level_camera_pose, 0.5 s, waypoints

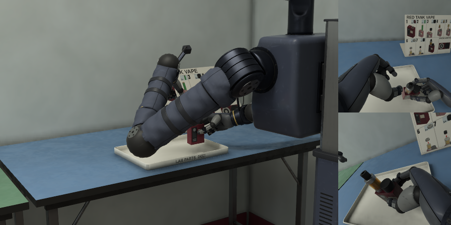R 100 442 1760, -81 43 -40, -44 0 90, 23, tips 15 27 124, 24 64 126, 7 66 125, -10 42 56, -22 42 51. L 33 312 1717, 49 78 40, 63 0 -78, 15, tips 15 -25 124, 15 -67 126, 6 -43 74, -10 -40 66, -22 -39 60. Base. Camera 532, 0 21 98, 100 2 0
R525611690419543460456500590023t500500500i500500500m500500500r500500500l500500500 L508578679549578540563500422015t500500500i500500500m500500500r500500500l500500500 B500500500

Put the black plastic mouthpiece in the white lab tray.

R522610688419543460456500590008t506532488i497483494m499487495l501498501 L509578679549578540563501422015i500499500m500499500r500501500
